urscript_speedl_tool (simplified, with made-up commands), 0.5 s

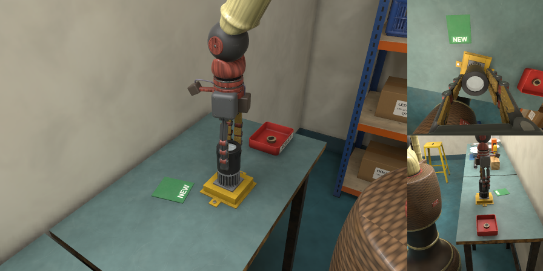R 43 454 627, 0 100 0, 34 0 94, 59. Camera 567, -2 54 84, 100 4 0

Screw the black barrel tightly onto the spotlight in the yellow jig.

speedl(in_tool([0.000, 0.000, 0.001, 0.00, 0.02, -0.20]), a=5)
rq_move(124)
